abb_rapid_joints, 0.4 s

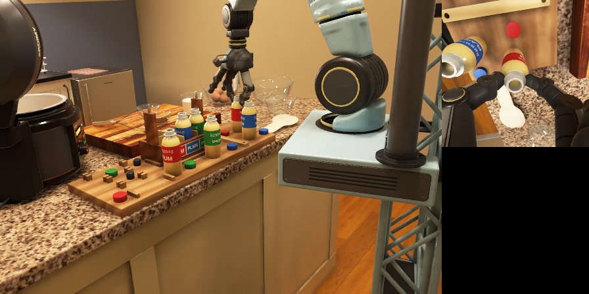R joints 16 15 -22 126 9 38 -13, 471 -288 148, 4 -3 -100, 86 -50 5, 27, tips 0 -27 176, 30 122 159, 0 23 177, -30 122 159. Torso joints 551. Camera -44 982 470, 40 -85 -34, -91 -41 -5
MoveAbsJ [15.6,14.5,-21.8,126.4,9.1,37.6,-13.4], vmax, fine, tool0;
g_MoveTo 27.4;
Set_thumb [0.0,-27.5,175.6];
Set_index [30.3,122.4,159.0];
Set_middle [0.0,23.2,177.3];
Set_ring [-30.3,122.1,159.1];
Set_torso [550.5];

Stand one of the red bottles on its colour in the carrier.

MoveAbsJ [14.9,12.5,-22.3,125.6,7.6,40.2,-12.1], vmax, fine, tool0;
g_MoveTo 11.2;
Set_thumb [0.0,-5.0,167.1];
Set_index [30.3,109.9,168.8];
Set_middle [0.0,-9.1,162.6];
Set_ring [-30.3,109.9,168.6];
